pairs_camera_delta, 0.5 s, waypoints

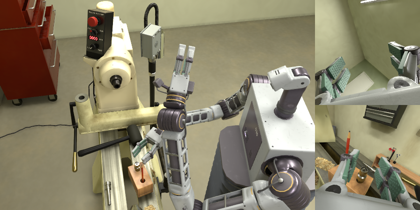R -79 233 1305, -63 65 -42, -77 -44 46, 49. L 93 -171 959, 21 -95 23, 2 -23 -97, 98. Camera 1232, 1 -72 -70

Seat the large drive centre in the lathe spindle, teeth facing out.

R: position x=-51 y=-35 z=-22 rotation rx=+11.2 ry=-6.5 rz=-8.9 grip=+3 | L: position x=-1 y=+0 z=+1 rotation rx=+0.2 ry=+0.0 rz=+0.0
